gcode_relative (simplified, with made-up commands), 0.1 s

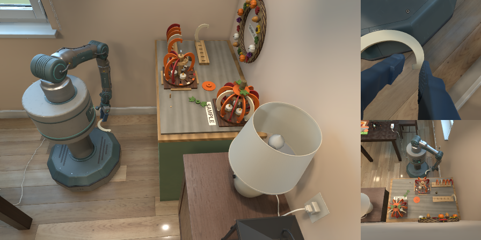R 112 294 229, -30 -16 -94, -49 87 0, 31. Base. Camera 562 -988 1755, 10 63 -77, 99 -8 6

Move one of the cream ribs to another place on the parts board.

G91 G1 X-1.3 Y2.1 Z-0.7 A-0.1 B-1.0 C-0.2 S31.0
